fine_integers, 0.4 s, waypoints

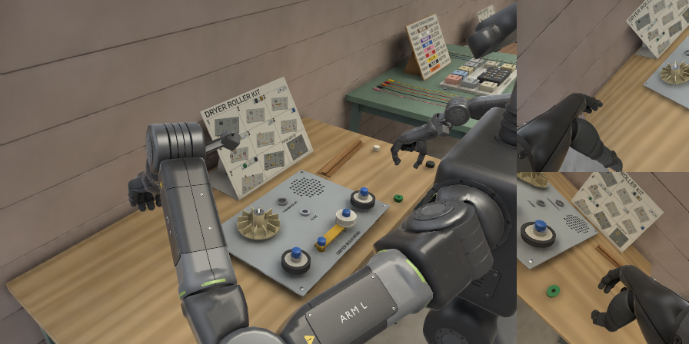R 309 -457 93, 1 1 -100, 98 19 1, 41, tips 15 19 124, 23 75 125, 6 75 125, -9 40 66, -22 39 59. L 437 378 305, 0 0 -100, -97 25 0, 96, tips 15 12 123, 21 -106 124, 4 -106 125, -13 -107 122, -28 -104 102. Base. Camera -80 734 774, 55 -65 -52, -76 -65 -1
30883,-45742,9320,19957,24237,157,4059,1456,1927,12422,2336,7516,12533,607,7455,12516,-946,4029,6562,-2160,3916,5941,43653,37838,30536,19247,-24795,42,9600,1507,1200,12308,2108,-10566,12423,400,-10619,12530,-1252,-10691,12154,-2812,-10437,10222,0,0,0

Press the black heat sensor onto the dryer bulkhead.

28469,-61878,6653,23307,21058,122,4063,1465,1917,12424,2333,7521,12530,587,7456,12509,-948,4042,6523,-2137,3958,5901,43635,37823,30550,19248,-24792,37,9600,1507,1200,12308,2108,-10565,12424,400,-10618,12530,-1252,-10691,12154,-2812,-10437,10222,17,-13,-2
